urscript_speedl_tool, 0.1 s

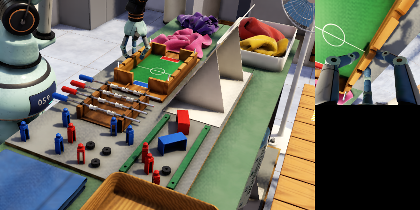R -53 653 1466, 0 100 0, -91 0 42, 45, tips 0 -31 147, 26 15 147, -26 15 147. Base. Camera 726, 3 52 85, 100 -6 0

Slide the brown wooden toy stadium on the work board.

speedl(in_tool([0.000, 0.000, 0.000, 0.00, 0.00, 0.00]), a=5)
rq_move(188)
set_thumb([0.000, 0.065, 0.005])
set_index([-0.049, -0.032, 0.011])
set_middle([0.049, -0.032, 0.011])
set_base([0.000, 0.000, 0.00])
